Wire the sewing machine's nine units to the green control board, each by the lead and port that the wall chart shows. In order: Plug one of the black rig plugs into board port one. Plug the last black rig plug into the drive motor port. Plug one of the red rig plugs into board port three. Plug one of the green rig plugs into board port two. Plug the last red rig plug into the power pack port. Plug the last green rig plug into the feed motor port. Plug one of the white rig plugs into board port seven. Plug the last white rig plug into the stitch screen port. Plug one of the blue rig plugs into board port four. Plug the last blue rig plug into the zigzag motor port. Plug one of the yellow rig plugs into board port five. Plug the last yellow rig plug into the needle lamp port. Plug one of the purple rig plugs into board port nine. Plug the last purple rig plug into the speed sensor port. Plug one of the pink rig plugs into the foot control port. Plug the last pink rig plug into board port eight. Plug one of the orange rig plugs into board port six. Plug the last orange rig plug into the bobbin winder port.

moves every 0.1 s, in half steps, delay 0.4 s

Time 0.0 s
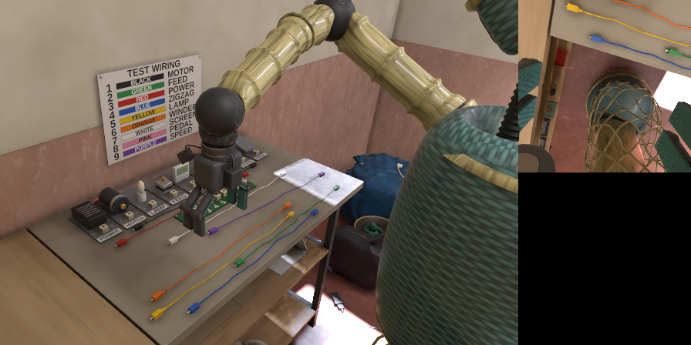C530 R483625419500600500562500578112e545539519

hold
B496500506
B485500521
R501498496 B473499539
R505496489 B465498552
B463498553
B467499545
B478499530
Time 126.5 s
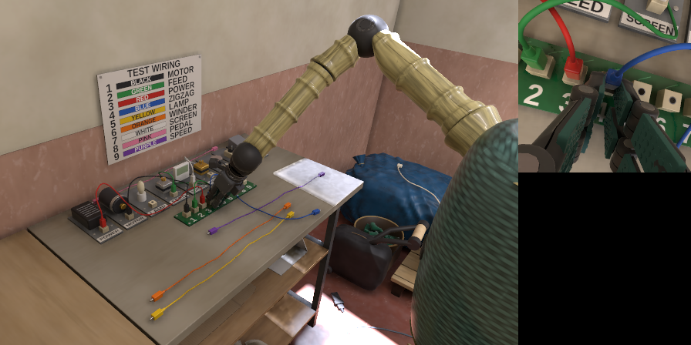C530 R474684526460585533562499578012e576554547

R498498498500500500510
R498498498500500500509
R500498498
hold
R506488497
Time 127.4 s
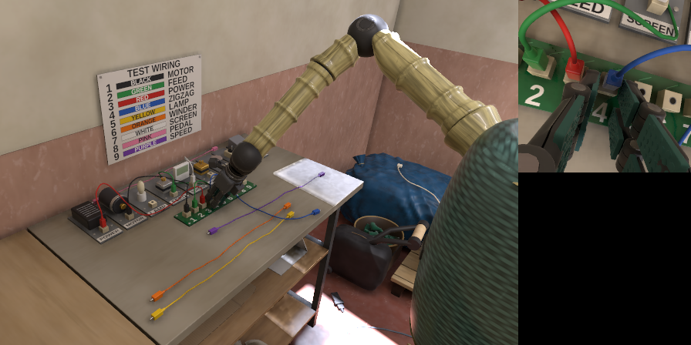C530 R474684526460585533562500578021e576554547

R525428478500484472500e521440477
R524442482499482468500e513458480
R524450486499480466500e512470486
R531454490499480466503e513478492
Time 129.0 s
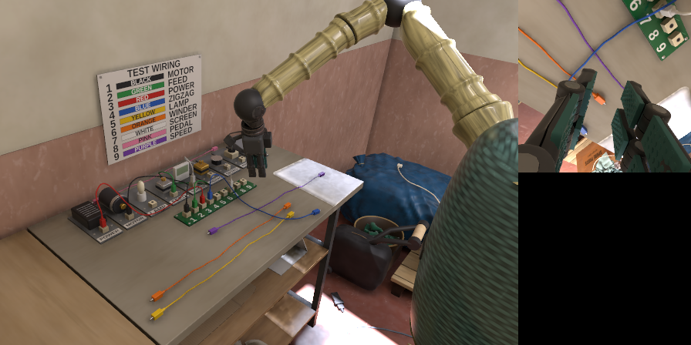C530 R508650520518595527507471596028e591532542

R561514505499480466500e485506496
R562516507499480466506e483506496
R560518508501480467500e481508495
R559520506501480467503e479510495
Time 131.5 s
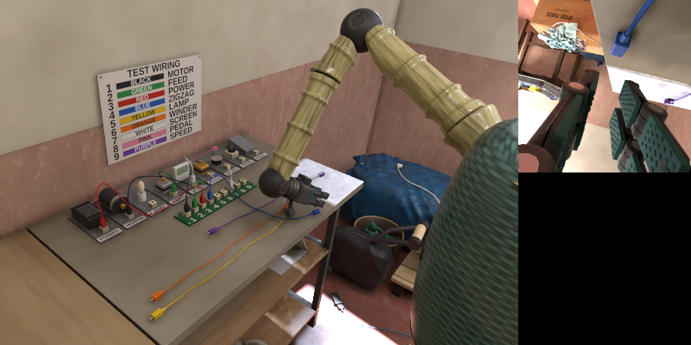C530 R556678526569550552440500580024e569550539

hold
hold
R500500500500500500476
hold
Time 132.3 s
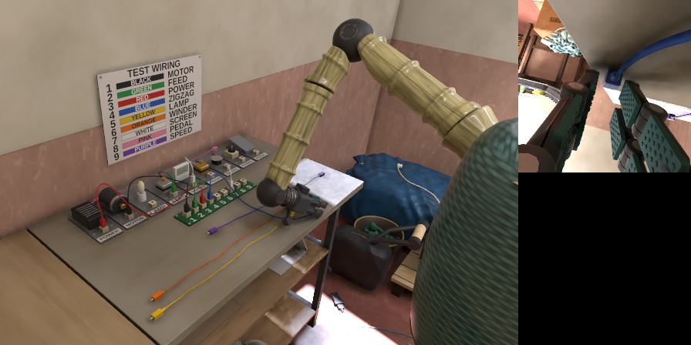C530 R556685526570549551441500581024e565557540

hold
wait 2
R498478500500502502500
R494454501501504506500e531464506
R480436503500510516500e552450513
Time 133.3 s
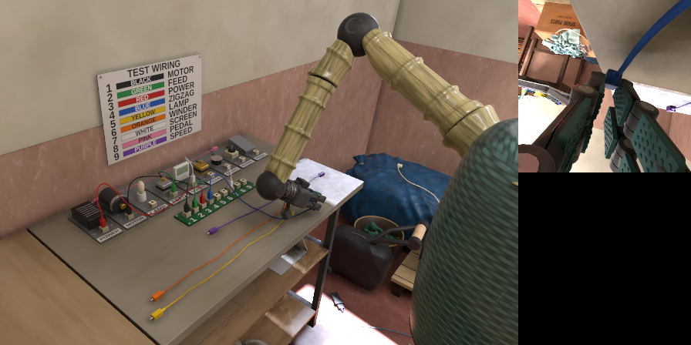C530 R555679526570552550443498582012e569553540

R457436508500520530500e562460509
R457436508501520532500e562462509
R457436508503518532500e560466508
R455440508503518532500e555474506
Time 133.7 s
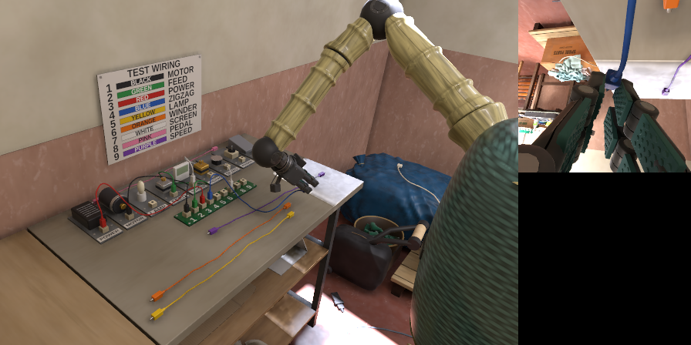C530 R546664527562567541457486589012e582541543

R451440509501520532500e549476505
R449444509501520532500e545480504
R447448510503518532500e539484503
R445452510503518532500e533488503
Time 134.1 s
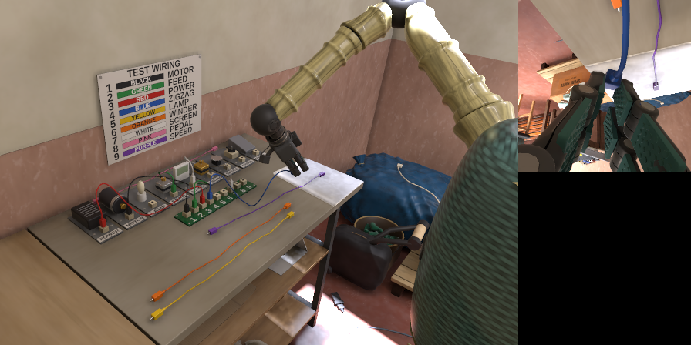C530 R537650529550580533474477594012e596533545

R441454510501520532500e527488502
R439460513501520532500e520492501
R435460513501518532500e516494502
R433464512501518532500e510496501
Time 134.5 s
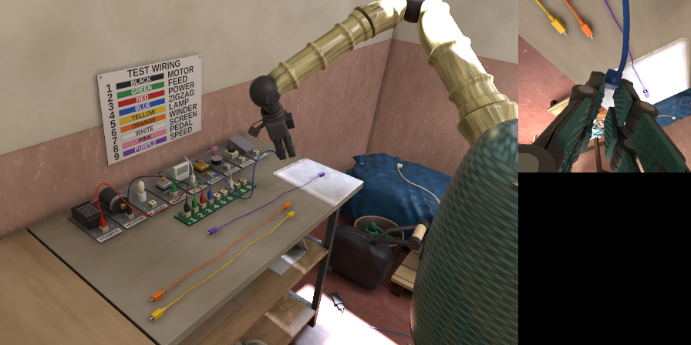C530 R525638531533590528495473596012e605528546

R431468514503518532500e506498499
R429472514503518532500e502500500
R427472514501520534500e498498498
R427474514501520534500e493498497
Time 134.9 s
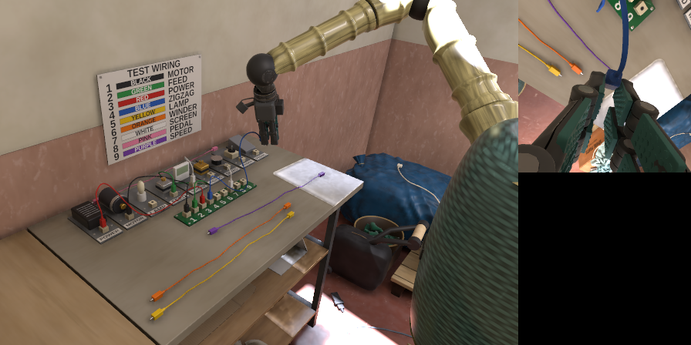C530 R512629534515596524515474595012e610526547

R426476517503518534500e489500495
R426480517503518532500e485500496
R426484521503518532500e483502496
R427496529503520534500e482506499
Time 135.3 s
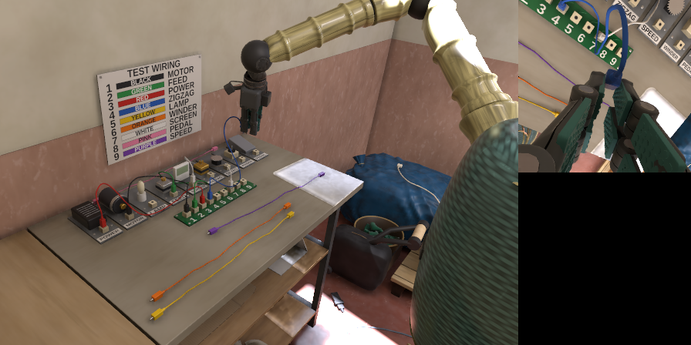C530 R498624536498597524532478592012e610526546

R430510536501518534500e480512501
R443536551502516530500e479522509
R460562560501512522500e480534517
R481580563502508514500e485542522
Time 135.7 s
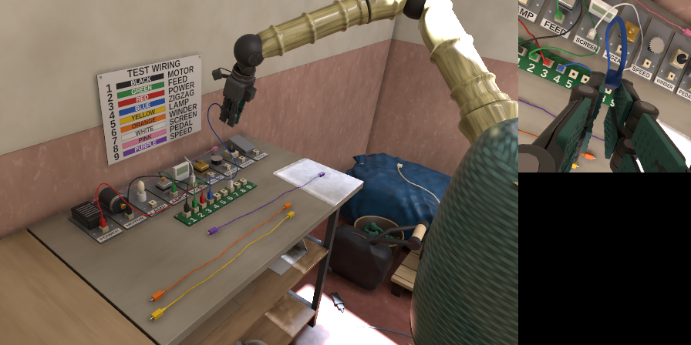C530 R480619541476593527551488585012e606526545

R498588559
R510594555500500502500
R509592551500500502500e492548525
R510598543e485550524
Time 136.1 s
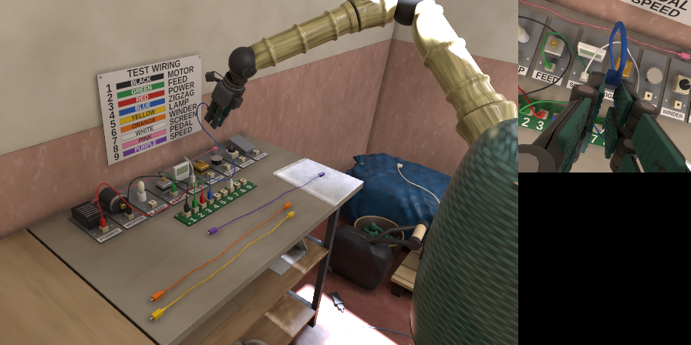C530 R469628552463588531562499579012e602531547

R506600531e478548517
R505592518e475542512
R503578506e475536506
R500552500
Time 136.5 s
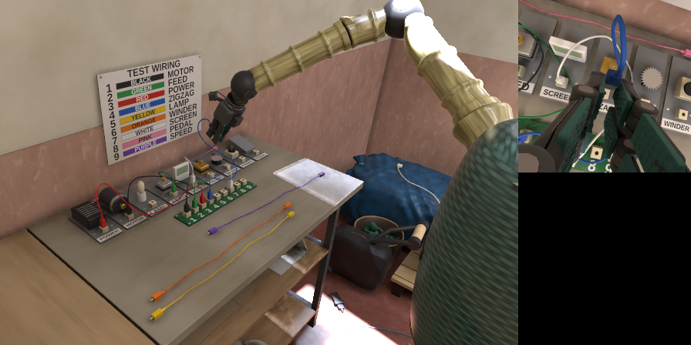C530 R470647564461587531563500578012e599540552

R502530498
R502512498
hold
hold
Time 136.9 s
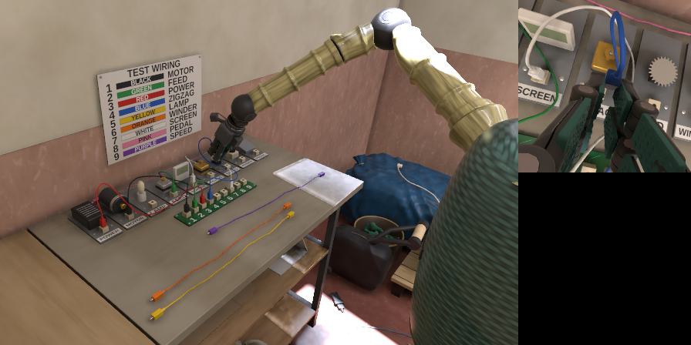C530 R470666568461587531562500578012e594550554

hold
R497510496
R497524496
R497534496
R498536498
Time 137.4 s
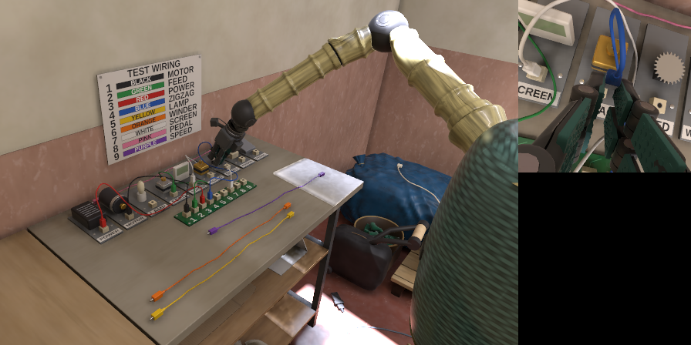C530 R471669568461587531562500578012e592551554

R500532500e491520505
R500526500
R500518500
R502516498
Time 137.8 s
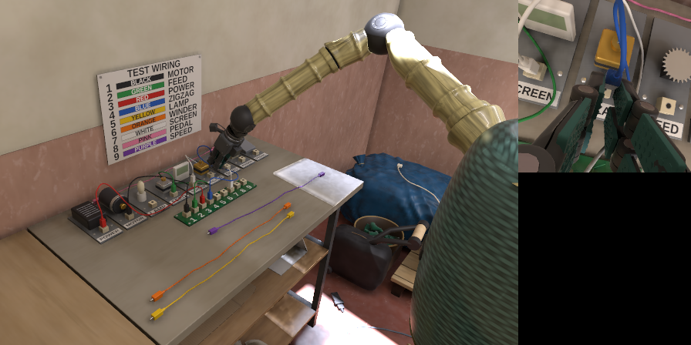C530 R470673568461587531563500578012e590553554

R500512498
R500510498
R500510500
R500512498
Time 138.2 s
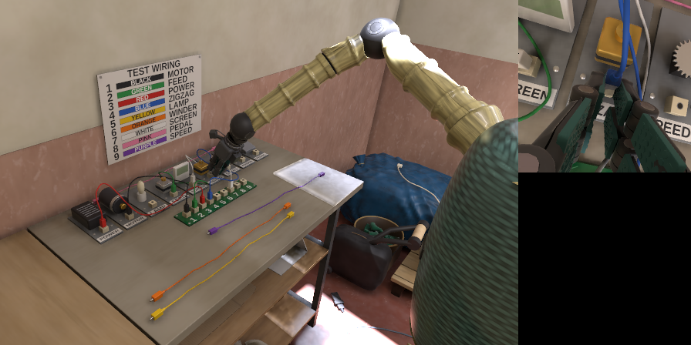C530 R470680568461587531562500578012e588557555

R500512498
R500516498
R500520498
R500522498
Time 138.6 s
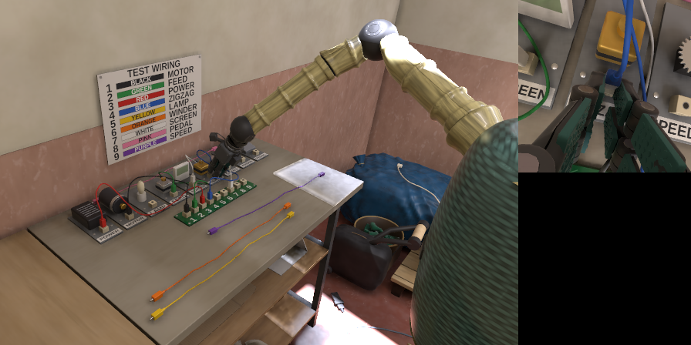C530 R470682568461586532562500578012e587558555

R500520500497498496500
hold
R500514498
hold
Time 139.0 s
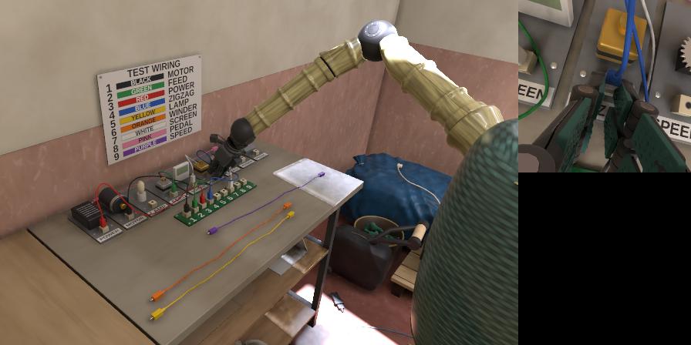C530 R470684568460586533563500578012e586558555

R500512498
R500506498500500498500
R498498498500500500500
R498496498
hold
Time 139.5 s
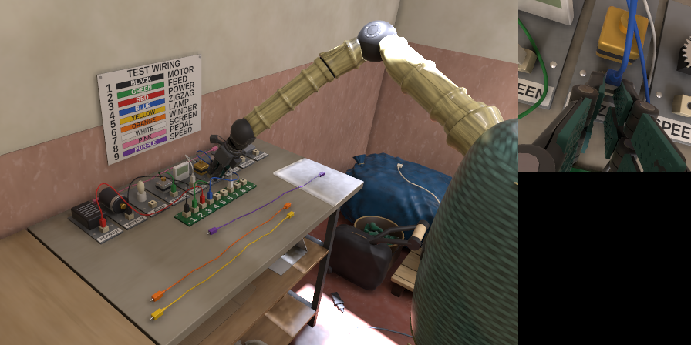C530 R470684568460586532562500578012e586559555

hold
R498496498500500500510
R498496498500498500509
hold
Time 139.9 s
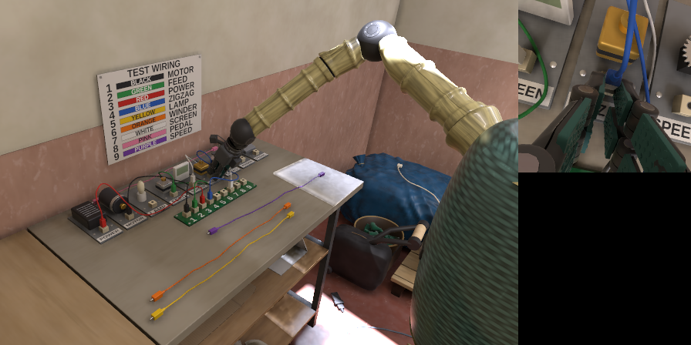C530 R470684568460586532562500578012e586558554

hold
R505488495e511498505
R511470490
R520444483502498498500
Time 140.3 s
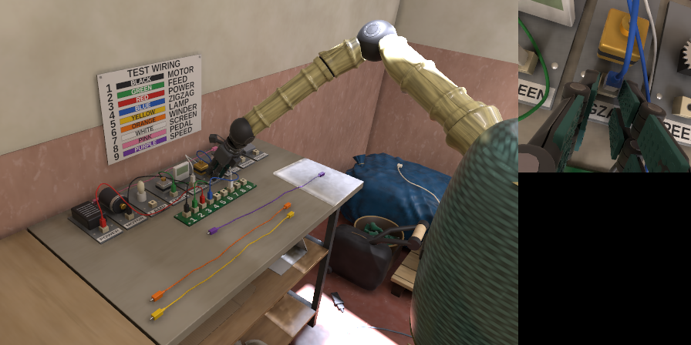C530 R470684568460586532562500579021e586558554

R527424476501494492500e535446493
R529420476501488482503e533450491
R523432480502484473500e519460489
R520446483502480469505e506470487
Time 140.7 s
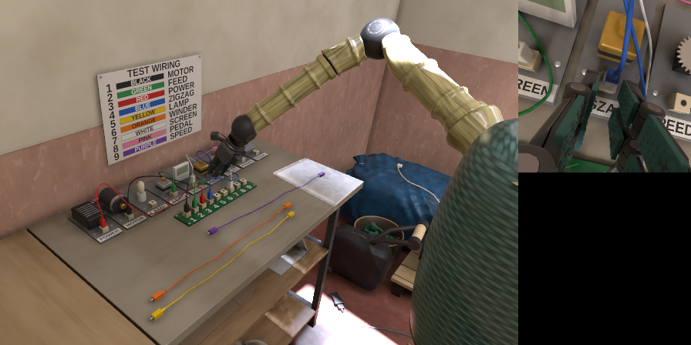C530 R471679567460586532561499579021e588557555

R518452483501480467500e500474486
R522456481503480467500e496480486
R527460478503478467500e496480486
R531468475501478467500
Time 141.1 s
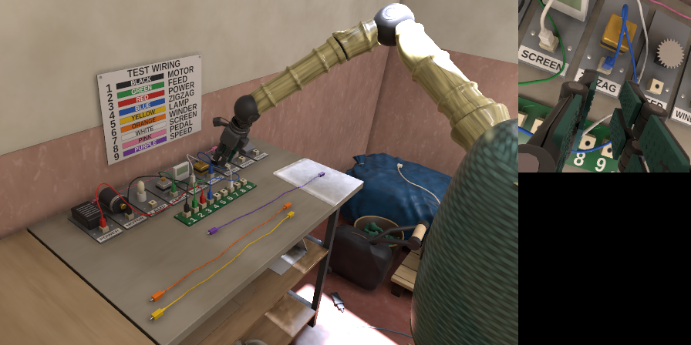C530 R477664562470591530553490584026e594547553

R535474475502480469500
R537480473504480469503
R538482468503478467503
R542486466503478467500e486486484
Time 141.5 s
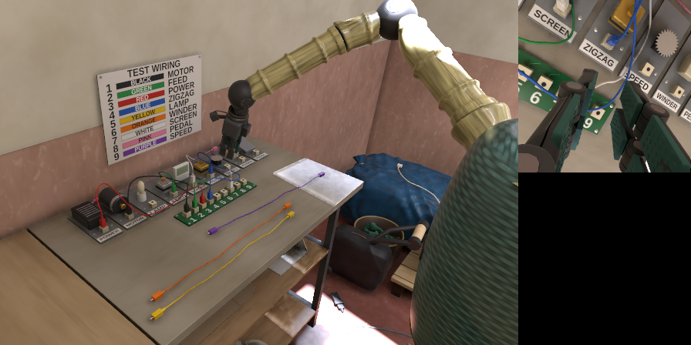C530 R483655558487595528535478591026e595542550

R544490466503480467500e486488486
R546496465501480467500
R546498465501480467500
R546500465503480467500
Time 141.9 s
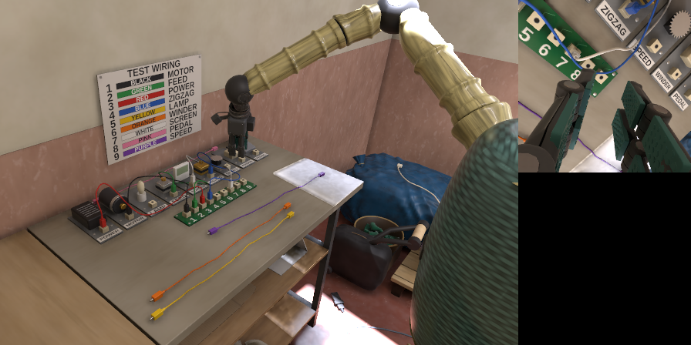C530 R489651553501596530517471594029e593537547

R546500465503478467500e477490479
R544504466501480467503e477496483
R544510466501480467500e471496480
R542512468504480469506e468496476
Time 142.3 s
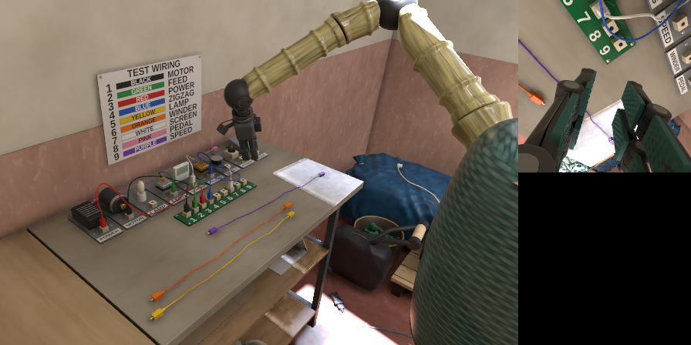C530 R500649545520592534492467594029e590534543

R542512466504478469500e466498477
R542514466504480469504e466500477
R542518468503480467500e462504475
R542522470501480467503
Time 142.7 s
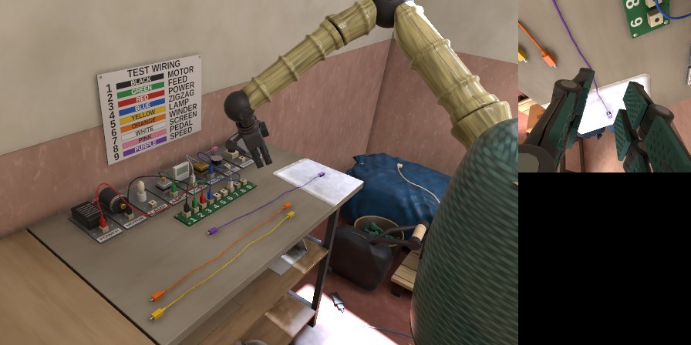C530 R509650539534586539473469591032e585532539

R540524470502480469500
R540524468504480469504
R540526466504480469500e454516474
R540530468502480469504e454522476
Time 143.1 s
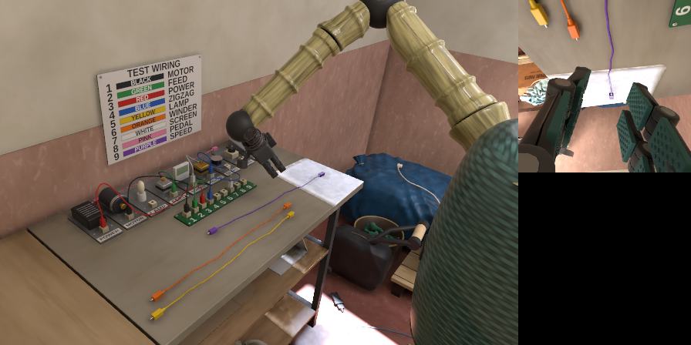C530 R519654531546574549450476583042e578532533

R538534470502480469500e450526475
R535542473502482473504e448534475
R525552480501486480500e451542483
R516552488500492488500e460542490
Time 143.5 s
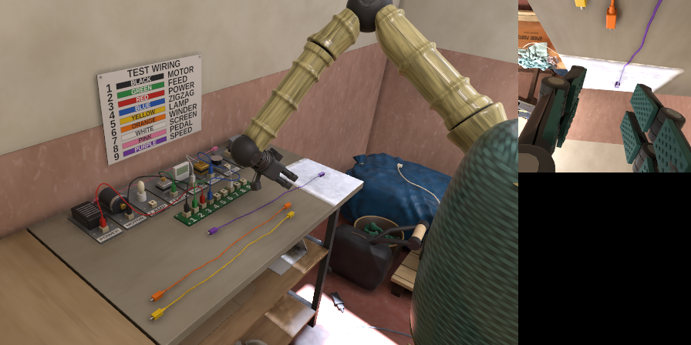C530 R528660524554561558434488574050e569534527

R505536495e477528495
R500520498e490516499
Re498506502
R500500500
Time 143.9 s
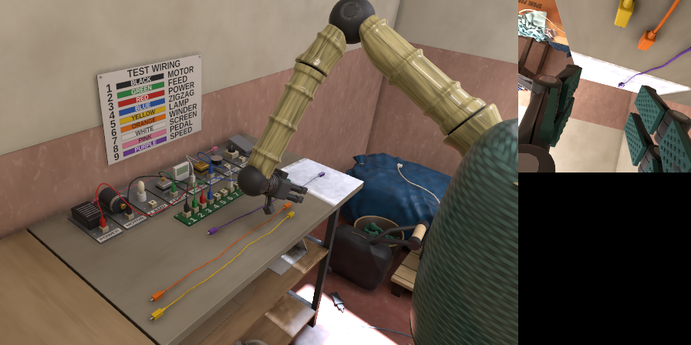C530 R535670520556550566424500565055e558541522

hold
hold
R502508498500500500469
R502520498
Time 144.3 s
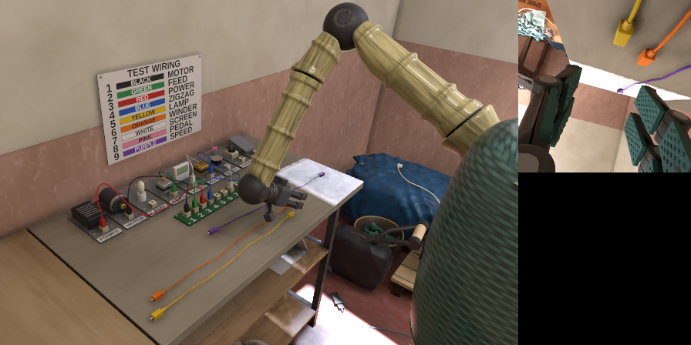C530 R535674519556550566424500565055e555545522

R500532500
R500538500e482530499
R500538500e484532502
R500530500e486528500
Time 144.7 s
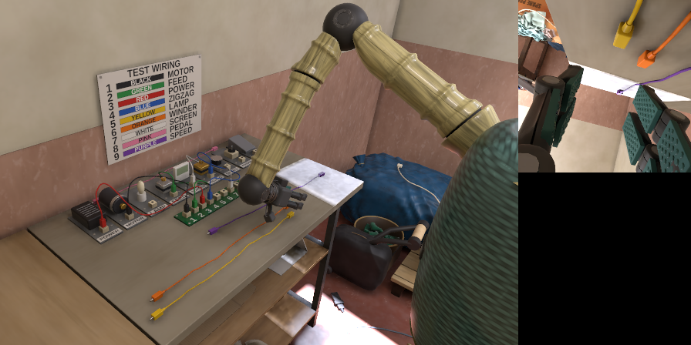C530 R535675519556550566424500565043e555545522

R500522500e490518499
R500512498e494512499
R500504498e498506500
Re500502502
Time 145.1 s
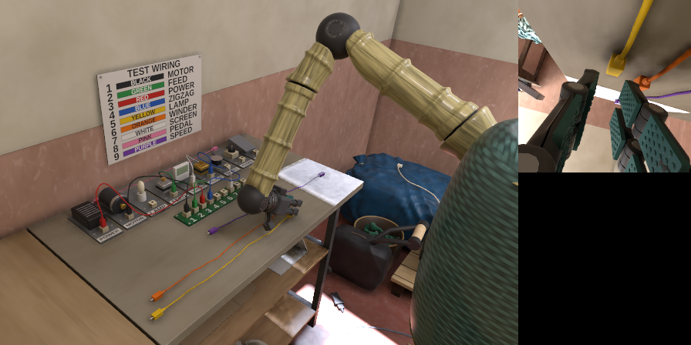C530 R535683520556549566424500565024e551551522

R500498500500500500476
hold
hold
hold
